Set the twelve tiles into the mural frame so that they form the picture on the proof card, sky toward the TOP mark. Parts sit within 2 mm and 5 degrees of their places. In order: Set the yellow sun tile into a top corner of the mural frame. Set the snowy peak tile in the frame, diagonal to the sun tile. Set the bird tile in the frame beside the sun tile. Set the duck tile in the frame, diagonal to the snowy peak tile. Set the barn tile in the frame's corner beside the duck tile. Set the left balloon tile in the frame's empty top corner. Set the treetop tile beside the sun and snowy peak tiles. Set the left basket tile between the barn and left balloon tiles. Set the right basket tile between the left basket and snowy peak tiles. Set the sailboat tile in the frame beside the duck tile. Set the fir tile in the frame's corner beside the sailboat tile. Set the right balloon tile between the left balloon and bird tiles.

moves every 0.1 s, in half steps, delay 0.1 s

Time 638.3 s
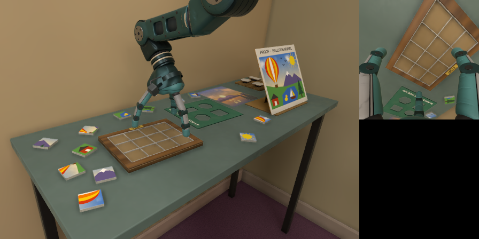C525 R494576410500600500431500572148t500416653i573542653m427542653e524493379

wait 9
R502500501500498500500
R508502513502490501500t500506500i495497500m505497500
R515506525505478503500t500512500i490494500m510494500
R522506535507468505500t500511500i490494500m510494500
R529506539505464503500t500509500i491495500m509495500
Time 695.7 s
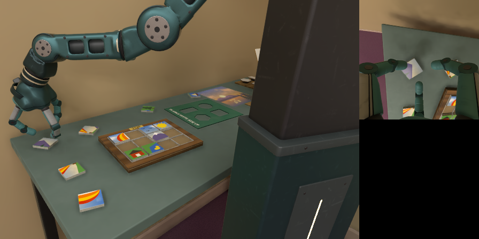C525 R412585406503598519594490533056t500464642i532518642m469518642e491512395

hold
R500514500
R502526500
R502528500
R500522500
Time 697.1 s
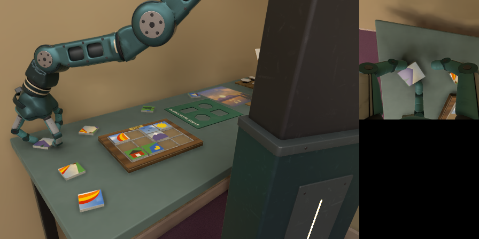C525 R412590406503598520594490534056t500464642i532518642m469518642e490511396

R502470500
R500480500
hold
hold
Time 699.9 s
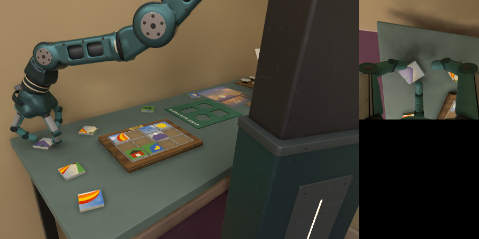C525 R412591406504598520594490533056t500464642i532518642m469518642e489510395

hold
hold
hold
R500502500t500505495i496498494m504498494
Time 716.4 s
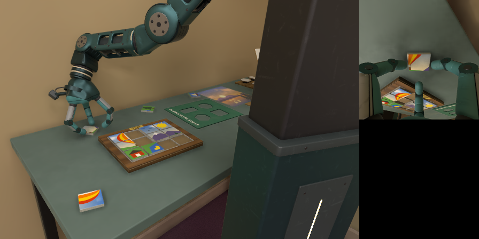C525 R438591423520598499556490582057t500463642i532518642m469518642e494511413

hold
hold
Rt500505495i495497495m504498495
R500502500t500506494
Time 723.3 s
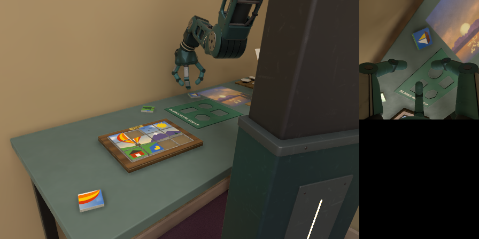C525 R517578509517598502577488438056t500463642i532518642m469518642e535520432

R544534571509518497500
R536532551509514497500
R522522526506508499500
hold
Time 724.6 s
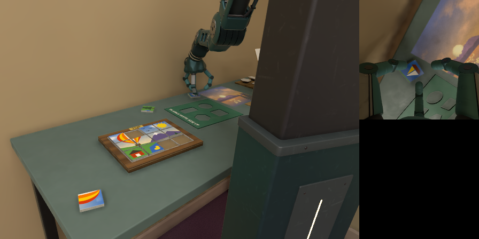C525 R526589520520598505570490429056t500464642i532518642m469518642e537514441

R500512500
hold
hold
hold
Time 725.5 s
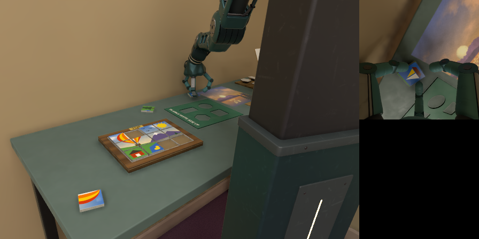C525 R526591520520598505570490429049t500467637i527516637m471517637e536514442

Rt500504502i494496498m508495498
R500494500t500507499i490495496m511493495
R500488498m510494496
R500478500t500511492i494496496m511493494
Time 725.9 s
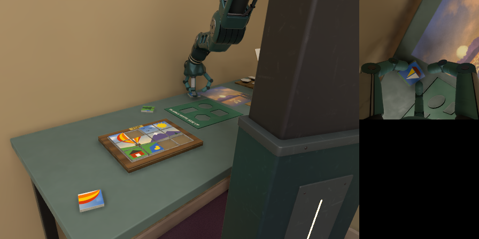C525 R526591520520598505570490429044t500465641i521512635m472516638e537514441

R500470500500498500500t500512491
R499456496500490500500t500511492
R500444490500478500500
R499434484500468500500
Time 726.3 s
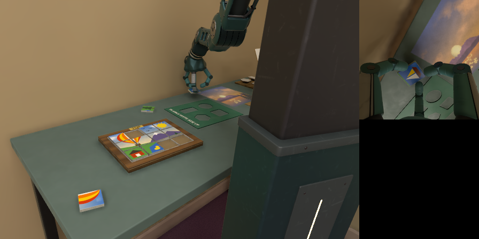C525 R526583519519598506573490432041t500466639i517510632m471517638e537516438

R498432479500462498500
R495436473501460496500
R495444471503460496500
R491456470501460496500
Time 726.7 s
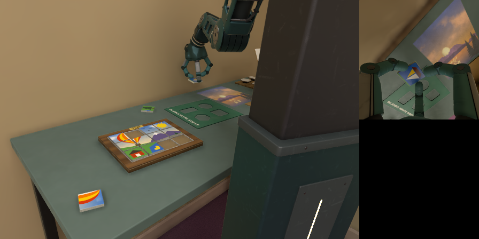C525 R525570515518597513588490454041t500466639i516509632m471517638e539519434

R489464470501460494500
R487474469501460494500
R483484471501460496500
R480494474501460496500
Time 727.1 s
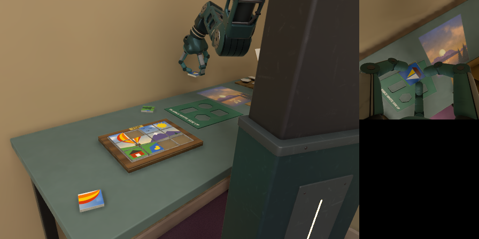C525 R523563509517597520597487481041t500466639i516509632m471517638e539521430

R476500475501460494500
R474508477501460494500
R472514477501460496500
R469522478499460496500
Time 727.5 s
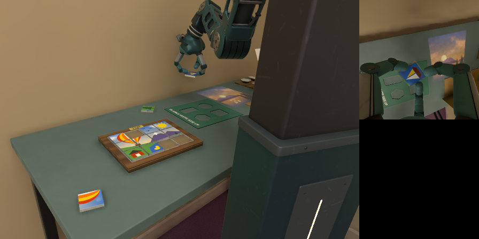C525 R517564503513596526598483513041t500466639i516509632m471517638e538522428

R469524480499460496500
R469526482501460496500
R467528482501460496500
R468528484503460496500
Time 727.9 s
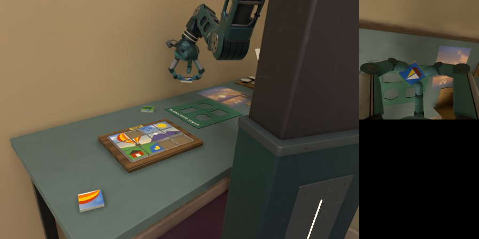C525 R511569500509595529591480537041t500466639i516509632m471517638e536523426

R470524487503460496500
R472522485505460497500
R472520487505460497500
R474518487505460495500
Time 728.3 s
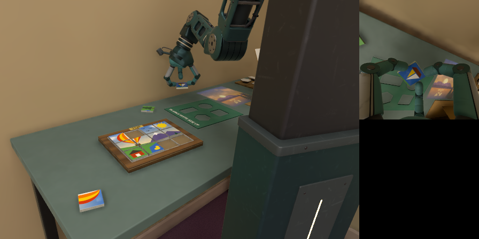C525 R504574497503594533576476561041t500466639i516509632m471517638e534523425

R475514490505460495500
R475510490507460495500
R477508492507460495500
R479506492509462495500
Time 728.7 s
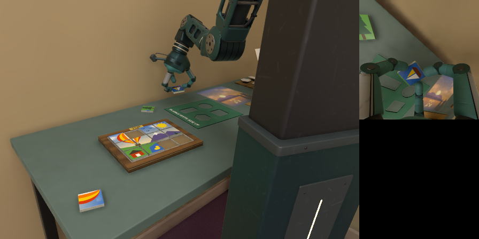C525 R499576495496593537554471579041t500466639i516509632m471517638e532523425

R481502493509462495500i501500500m512492493
R481500493509460495500m512492493
R481500495509460494500m512492493
R482500497509462494500m512492493
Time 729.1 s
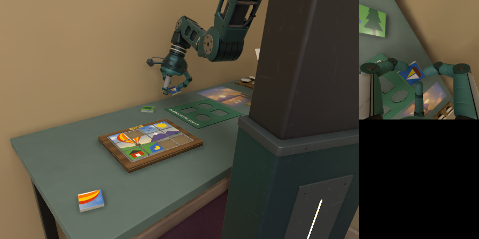C525 R495577493488590541529464589042t500466639i517510632m471517638e531523424

R484500497507464495500m512492493
R490498498505476497500m512491493
R496498499m512491493
Rm512491493
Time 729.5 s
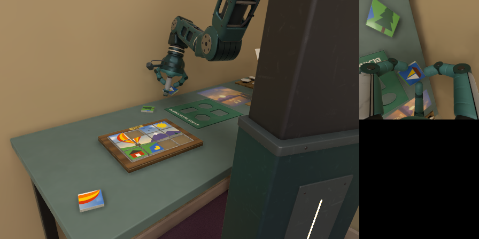C525 R492577493482589542509459591042t500466639i517510632m471517638e530523424

Rm512491493
R500500500500498500500m512491493
R494500499505484497500m512491493
R486500498507470495500m512491493
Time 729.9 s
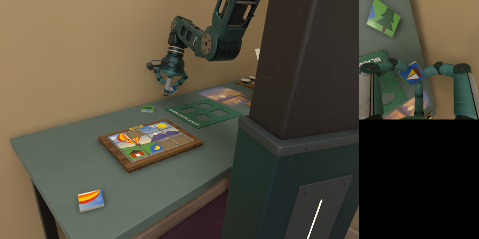C525 R491577493480588542502457590042t500466639i517510632m471517638e530523424

R483500495509462494500m512491493
R485500495509462494500m512491493
R487500496509462494500m512491493
R487500496507460493500m512491493
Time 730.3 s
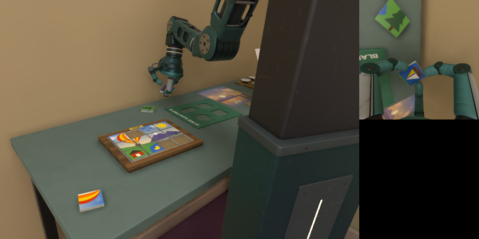C525 R488577492472587541476452584042t500466639i517510632m471517638e529523424

R487500496508460491500m512491493
R487500496508460491500m512491493
R489500494507462493500m512491493
R489500492505462493500m512491493
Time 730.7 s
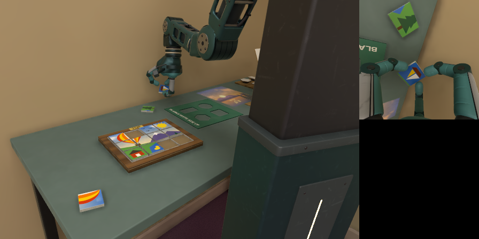C525 R485577491466586538453450573042t500466639i517510632m471517638e527522424

R492502490506462491500m512491493
R494500489506460491500m512491493
R496500487504460491500m512491493
R497500485504460491500m512491493
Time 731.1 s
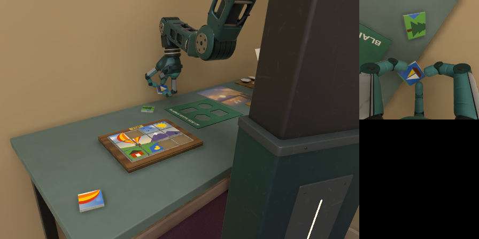C525 R484577488462587530432452555042t500466639i517510632m471517638e526522423

R497500483504462491500m512491493
R499498482504462491500m512491493
R502498480502462488500m512491493
R504498476502462488500m512491493
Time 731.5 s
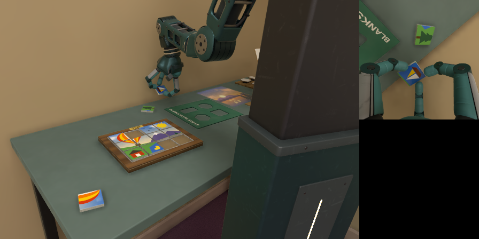C525 R483577484461590522416456533042t500466639i517510632m471517638e525523422

R505498472502462488500m512491493
R505498470502460488500m512491493
R504500468500460488500m512491493
R504500464500462488500m512491493
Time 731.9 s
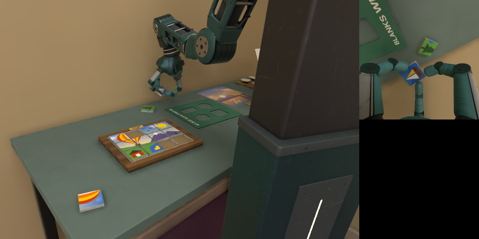C525 R484577478464593512407463507042t500466639i517510632m471517638e526524418

R505500460500462488500m512491493
R506500456500462488500m511491493
R506498454500462488500m511491493
R506500452500462486500m511491493
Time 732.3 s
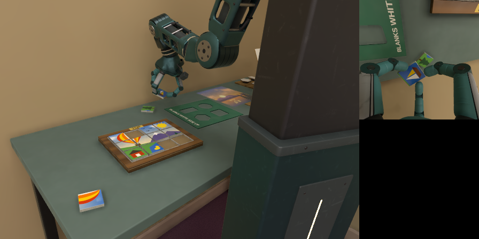C525 R486577468472596502406473478042t500466639i517510632m471517638e527526413

R505500450499462486500m512491493
R505502448498462487500m512491493
R504500446498462487500m512491493
R502500443498460487500m512491493
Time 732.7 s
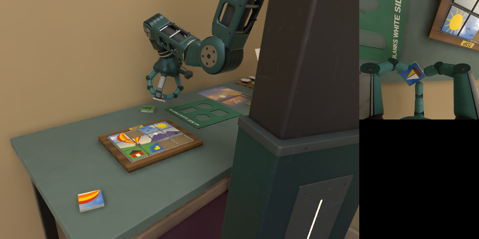C525 R487577458480598496412480456042t500466639i517510632m471517638e529528407

R502500443498460487500m512491493
R502500441498462489500m512491493
R501500439498462489500m512491493
R500498441498462489500m512491493
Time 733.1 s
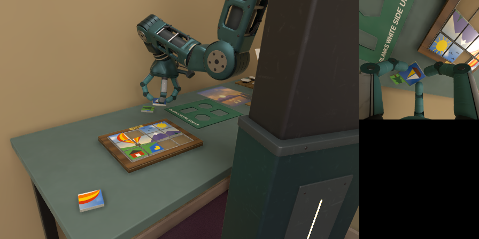C525 R488577446491599491427487433042t500466639i517510632m471517638e532529401

R500498441498460489500m512491493
R503498440496460489500m512491493
R505496440496462489500m512491493
R504494444495464491500m512491493
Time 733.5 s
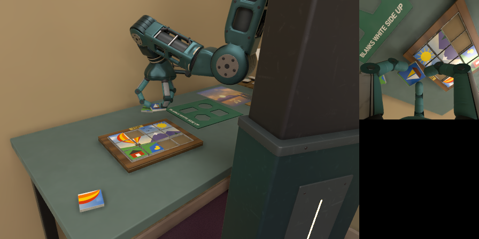C525 R489576434502599488447490416042t500466639i517510632m471517638e536530396

R504494452497468491500m512491493
R504496464497474493500m511491493
R503498480499484496500m511491493
Rm511490493
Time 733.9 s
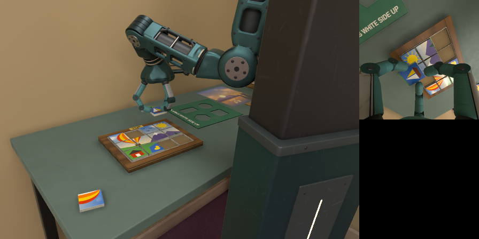C525 R490575426509599487463492407042t500466638i517510632m471517638e538530394

Rm512490493
Rm512490493
Rm512490493 B499500500
Rm512490493 B490500501
Rm512490493 B475500502
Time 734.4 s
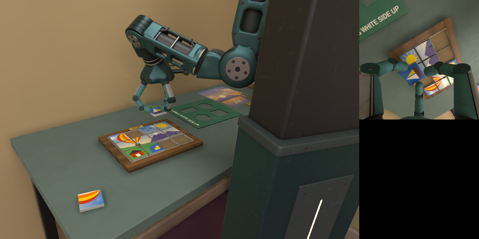C525 R489576425509599487465491407042t500466638i517510632m471517638e538530393

Rm511490493 B460500498
Rm511490493 B451501493
R504496489m511490493 B451501494
Rm512490493 B460501495
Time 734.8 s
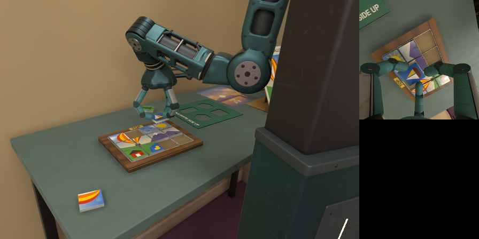C525 R495575406510599488466492406042t500466638i517510632m471517638e544530375

Rm512490493 B477501495
Rm511490493
Rm511490493
Rm511490493
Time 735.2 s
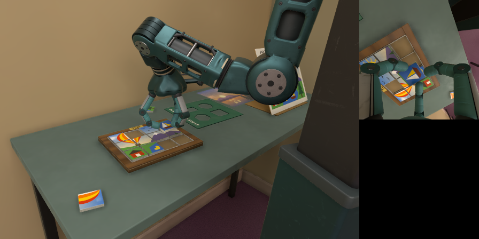C525 R498575401509599488465492407042t500466638i517510632m471517638e547530370

Rm511490493
Rm511490493
Rm511490493
Rm511490493
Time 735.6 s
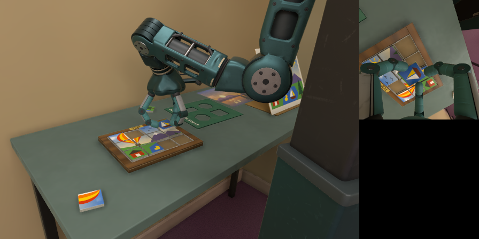C525 R498575401509599487465492407042t500466638i517510632m471517638e547530370

Rm511490493
Rm511490493
Rm511490493
R503502496m511490493 B500500500
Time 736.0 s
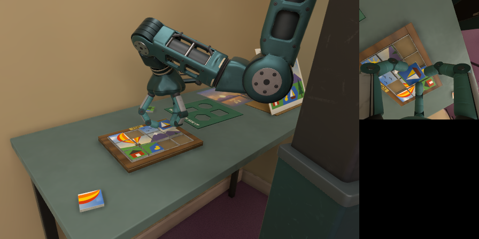C525 R497576402510599487465491407042t500466638i517510632m471517638e547530370

R507512493498502498500m511490493
R512526492495504493500m511490493
R510534492495506493500m511490493
R507534493m511490493
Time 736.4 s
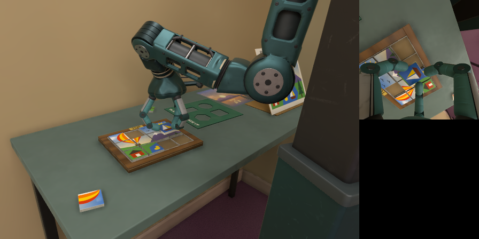C525 R499579400512598485463491407042t500466638i517510632m471517638e547530370

R505522497m511490493
R502508498m511490493
Rm511490493
Rm511490493
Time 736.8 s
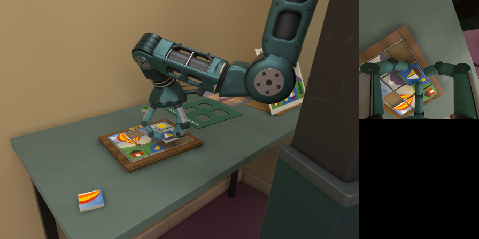C525 R500583399513598485462490408042t500466638i517510632m471517638e548530370

R500500500m511490493
R500512500499500504500m511490493
R500522498499500506500m511490493
R500522498499502506500m511490493
